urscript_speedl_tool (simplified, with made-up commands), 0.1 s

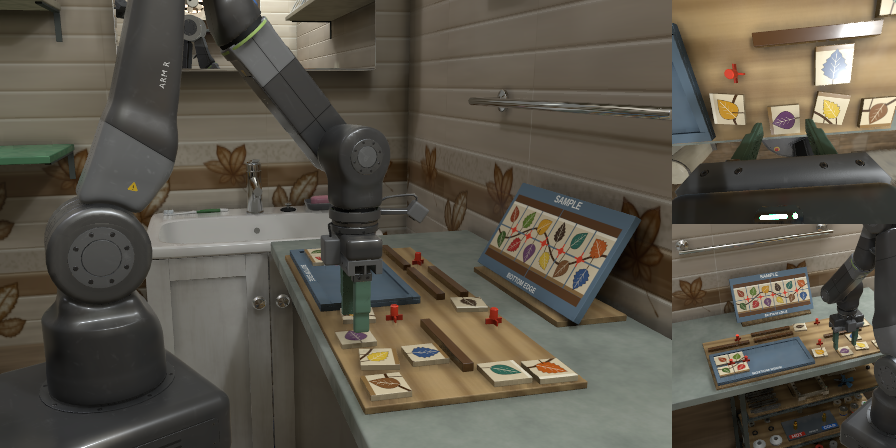R 24 316 834, 0 100 0, 22 0 -98, 60. Base. Camera 1215, 0 22 98, 100 1 0

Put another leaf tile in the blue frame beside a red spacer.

speedl(in_tool([0.001, 0.000, 0.061, 0.00, 0.00, 0.00]), a=5)
rq_move(116)
set_base([0.000, 0.000, 0.00])
